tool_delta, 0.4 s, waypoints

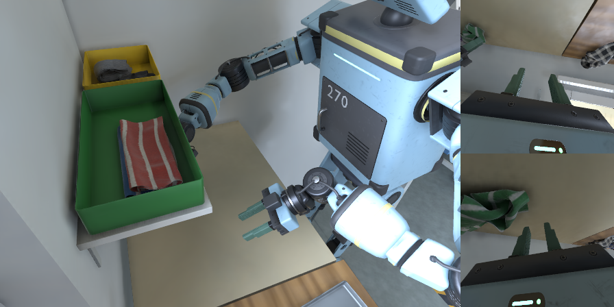R -194 707 628, -20 85 -48, 91 -1 -41, 28. L 49 587 411, -80 58 -12, 16 1 -99, 49. Base. Camera 1553, 1 65 76, 100 -1 0

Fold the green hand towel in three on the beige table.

R503486527488500480497 L500500500 B500500500
